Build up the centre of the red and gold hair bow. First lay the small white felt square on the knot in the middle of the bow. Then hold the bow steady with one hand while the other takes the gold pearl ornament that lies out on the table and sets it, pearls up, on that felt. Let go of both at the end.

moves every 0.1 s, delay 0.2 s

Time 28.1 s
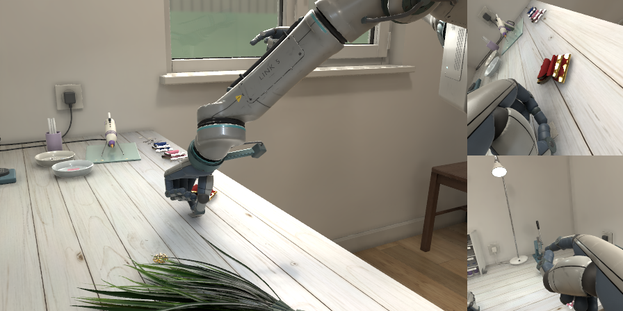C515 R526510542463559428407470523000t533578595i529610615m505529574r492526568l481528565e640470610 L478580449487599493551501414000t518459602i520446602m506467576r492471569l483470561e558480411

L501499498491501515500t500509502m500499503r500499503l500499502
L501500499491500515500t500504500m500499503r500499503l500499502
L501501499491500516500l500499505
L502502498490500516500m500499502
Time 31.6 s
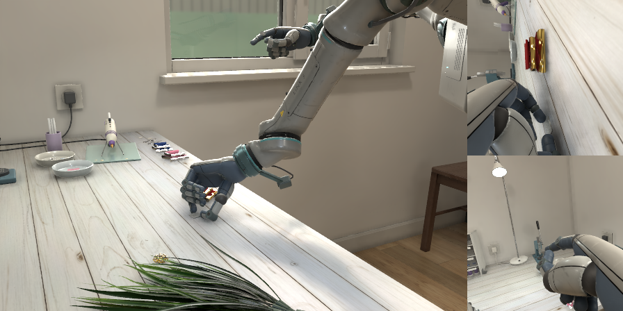C515 R526510542463559428407470523000t533578595i529610615m505529574r492526568l481528565e640470610 L479580446448570452569501427006t517472604i519440604m507463587r491469579l482468570e558478414

Li500504499
Li500504499
Li500500501
Lt500497499i500501499m500501498r500501497l500500499
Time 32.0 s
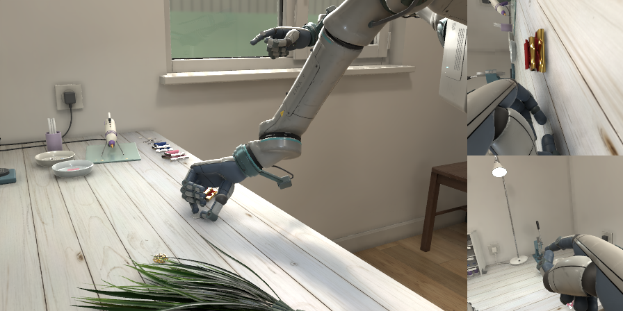C515 R526510542463559428407470523000t533578595i529610615m505529574r492526568l481528565e640470610 L479580446448570452569501427004t517473604i519444603m507463587r491469579l482468570e558478413

Lm500502496r500501496l501501497
L499502500i500502499m500502496l501501496
Lm500502496r500501496l501501497
Lm500501496r500501496l501500497
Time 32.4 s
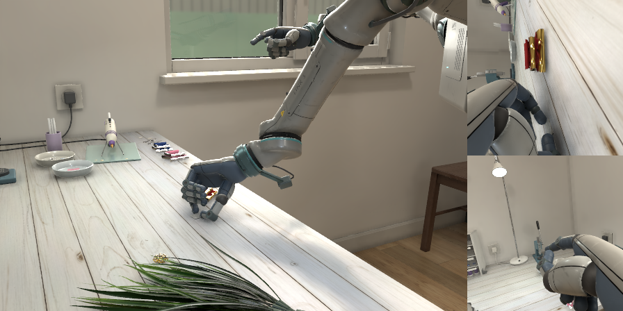C515 R526510542463559428407470523000t533578595i529610615m505529574r492526568l481528565e640470610 L479580446448570452569501427003t517471604i519443603m507465583r491469576l483469567e558478413

Lm500501496r500501496
hold
L499500500r500500497
hold
L499498500
L500495500
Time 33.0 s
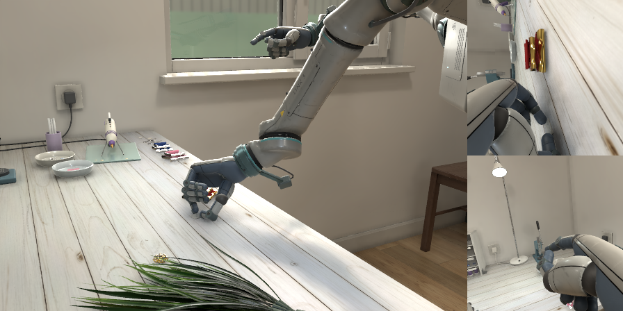C515 R526510542463559428407470523000t533578595i529610615m505529574r492526568l481528565e640470610 L479580446448570452568501427002t517471604i519443603m507466579r491470572l483469564e558478414

L500493501500501500500
L500491501500505500500
L501489503500510500500
L501486506500514500500
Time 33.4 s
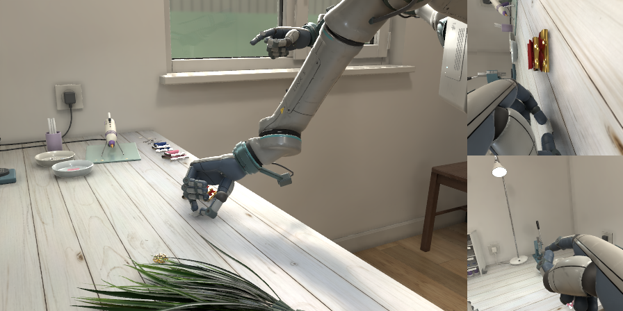C515 R526510542463559428407470523000t533578595i529610615m505529574r492526568l481528565e640470610 L479579446448570452568501427002t517471604i519443604m507466579r492470572l483469563e558476413

L501486510500516500500
L501487513501517499500
L501490515501516499500
L501491515501516500500
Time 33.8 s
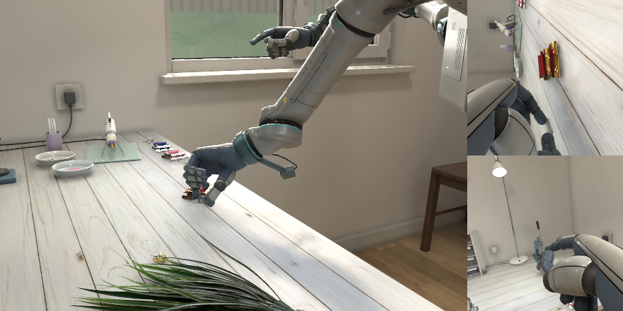C515 R526510542463559428407470523000t533578595i529610615m505529574r492526568l481528565e640470610 L479573450438570465550500413002t517471604i519443604m507466579r492470572l483469563e563474405

L502493516500517500500
L501494516500517500500
L501495516501517500500
L501497516501517500500
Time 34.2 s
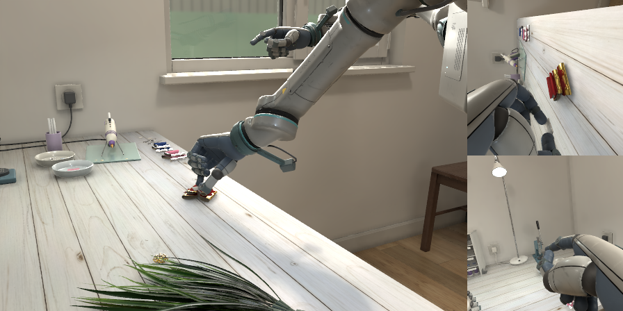C515 R526510542463559428407470523000t533578595i529610615m505529574r492526568l481528565e640470610 L479569457433571479530500404002t517471604i519443604m507466579r492470572l483469563e565476401

L501497517501517500500
L501498517501516500500
L501499516500516500500
L501500517500517500500t500499500i501504498r500500498
